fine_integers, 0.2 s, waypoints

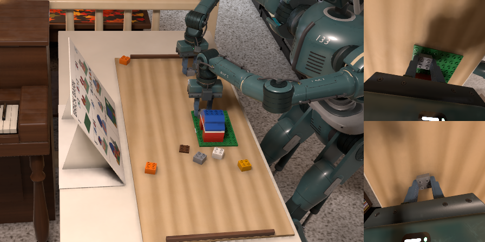R 357 -355 28, 1 0 -100, 100 -3 1, 30. L 432 -84 33, -1 0 -100, -96 28 1, 30. Base. Camera 1249 1351 1189, -37 -72 -59, -91 40 9
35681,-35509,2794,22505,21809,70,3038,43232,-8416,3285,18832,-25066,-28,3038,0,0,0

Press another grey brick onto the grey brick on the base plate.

35913,-35625,2715,22535,21821,61,0,43240,-8378,1834,18815,-25024,-113,0,0,-8,0
